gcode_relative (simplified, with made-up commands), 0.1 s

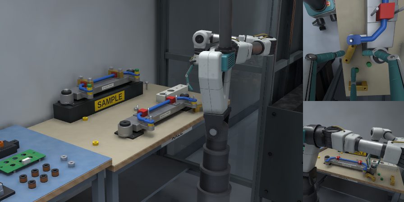R 249 -466 949, 0 2 -100, 71 -70 -2, 56, tips 0 -34 199, 30 18 200, -30 17 199. Base. Camera -466 1726 1648, 40 -86 -32, -91 -42 0

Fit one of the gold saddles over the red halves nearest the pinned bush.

G91 G1 X-2.3 Y-1.4 Z-15.0 A-0.2 B-0.1 C0.7 S55.8
